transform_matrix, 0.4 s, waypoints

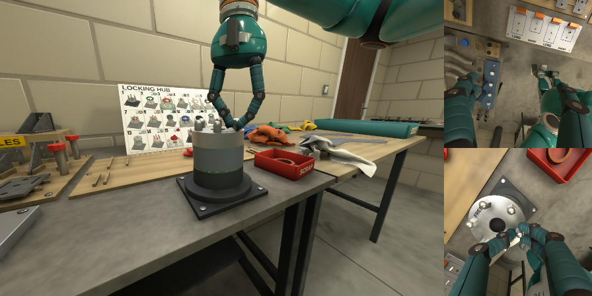R 369 -256 1001, 0 0 -100, -83 -56 0, 4, tips 0 -11 146, 12 8 147, -12 10 147. L 339 403 1263, 0 0 -100, 0 -100 0, 126, tips 0 75 145, 12 -74 147, -12 -74 147. Base. Head -40 15. Camera 175 -60 1020, 74 -62 -26, -64 -77 0
right matrix: 0.564 -0.826 0.003 0.369 -0.826 -0.564 0.003 -0.256 0.000 -0.004 -1.000 1.001; gripper: 0.004; thumb: 0.000 -0.011 0.146; index: 0.012 0.008 0.147; middle: -0.012 0.010 0.147
left matrix: 1.000 0.000 0.004 0.339 0.000 -1.000 0.000 0.403 0.004 0.000 -1.000 1.263; gripper: 0.126; thumb: 0.000 0.075 0.145; index: 0.012 -0.074 0.147; middle: -0.012 -0.074 0.147
base: 0.000 0.000 0.000
head: -0.698 0.262

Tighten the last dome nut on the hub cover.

right matrix: 0.379 -0.925 0.005 0.369 -0.925 -0.379 0.002 -0.256 0.000 -0.005 -1.000 1.000; gripper: 0.000; thumb: 0.000 0.003 0.140; index: 0.012 0.001 0.144; middle: -0.012 0.004 0.143
